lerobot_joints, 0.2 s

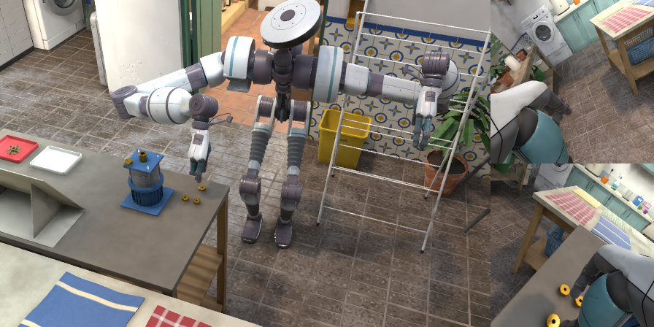R joints 91 62 -46 137 53 -96 64, 614 -232 87, 0 0 -100, 100 -6 0, 23, tips 21 28 153, 22 88 155, 9 54 93. L joints -8 69 88 132 92 -98 21, 416 527 258, 0 0 -100, -100 0 0, 119, tips 21 14 152, 30 -130 154, 6 -130 154. Torso joints 294. Base. Camera 1956 128 1253, -77 -11 -63, -17 98 4
{"right_j1.pos": 90.8, "right_j2.pos": 61.9, "right_j3.pos": -45.9, "right_j4.pos": 137.2, "right_j5.pos": 53.2, "right_j6.pos": -95.7, "right_j7.pos": 64.2, "right_grip.pos": 19, "right_thumb_x.pos": 21.0, "right_thumb_y.pos": 27.8, "right_thumb_z.pos": 153.4, "right_index_x.pos": 22.4, "right_index_y.pos": 87.6, "right_index_z.pos": 154.7, "right_middle_x.pos": 8.9, "right_middle_y.pos": 54.2, "right_middle_z.pos": 92.7, "left_j1.pos": -8.0, "left_j2.pos": 68.6, "left_j3.pos": 88.5, "left_j4.pos": 132.0, "left_j5.pos": 92.4, "left_j6.pos": -97.7, "left_j7.pos": 20.8, "left_grip.pos": 100, "left_thumb_x.pos": 21.4, "left_thumb_y.pos": 13.5, "left_thumb_z.pos": 151.9, "left_index_x.pos": 29.9, "left_index_y.pos": -129.6, "left_index_z.pos": 153.6, "left_middle_x.pos": 5.8, "left_middle_y.pos": -130.1, "left_middle_z.pos": 154.5, "t1.pos": 294.0, "forward.pos": 0.0, "left.pos": 0.0, "turn_left.pos": 0.0}

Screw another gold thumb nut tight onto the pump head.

{"right_j1.pos": 88.6, "right_j2.pos": 62.3, "right_j3.pos": -47.1, "right_j4.pos": 137.5, "right_j5.pos": 50.7, "right_j6.pos": -93.8, "right_j7.pos": 65.0, "right_grip.pos": 19, "right_thumb_x.pos": 21.2, "right_thumb_y.pos": 27.5, "right_thumb_z.pos": 153.5, "right_index_x.pos": 21.6, "right_index_y.pos": 86.9, "right_index_z.pos": 154.6, "right_middle_x.pos": 8.8, "right_middle_y.pos": 54.2, "right_middle_z.pos": 92.9, "left_j1.pos": -8.0, "left_j2.pos": 68.7, "left_j3.pos": 88.5, "left_j4.pos": 131.9, "left_j5.pos": 92.4, "left_j6.pos": -97.8, "left_j7.pos": 20.8, "left_grip.pos": 100, "left_thumb_x.pos": 21.4, "left_thumb_y.pos": 13.5, "left_thumb_z.pos": 151.9, "left_index_x.pos": 29.9, "left_index_y.pos": -129.6, "left_index_z.pos": 153.6, "left_middle_x.pos": 5.8, "left_middle_y.pos": -130.1, "left_middle_z.pos": 154.5, "t1.pos": 293.6, "forward.pos": -0.2, "left.pos": -0.1, "turn_left.pos": 0.0}
